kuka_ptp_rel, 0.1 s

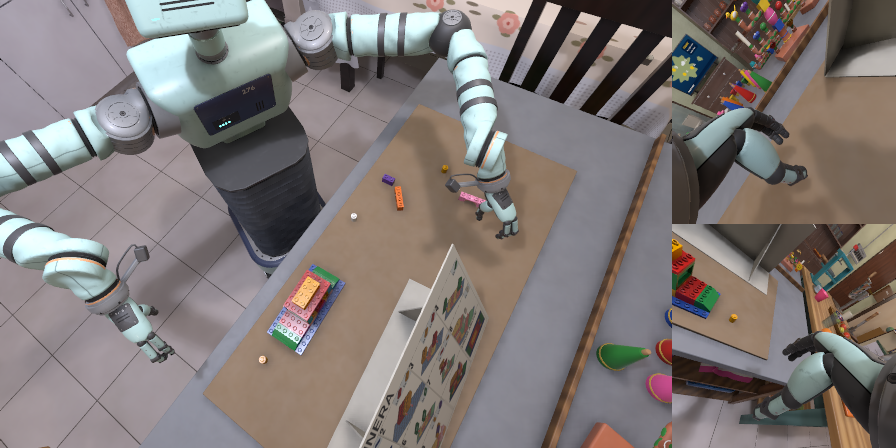R joints 81 104 -63 121 94 -65 66, 520 -353 150, 0 0 -100, 100 0 0, 76, tips 12 -5 104, 17 84 105, 3 84 105. L joints 90 78 -79 86 86 -61 66, 662 367 87, 0 0 -100, -99 -17 0, 45, tips 13 -11 104, 17 -68 105, 3 -68 105. Torso joints 146. Base. Camera 802 -76 819, -41 17 -90, 50 86 -6

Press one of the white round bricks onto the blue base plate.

R: GRIP(76.6)
L: PTP_REL {A1 -0.75, A2 -0.51, A3 -0.01, A4 -3.60, A5 0.02, A6 0.19, A7 0.00}
L: GRIP(44.8)
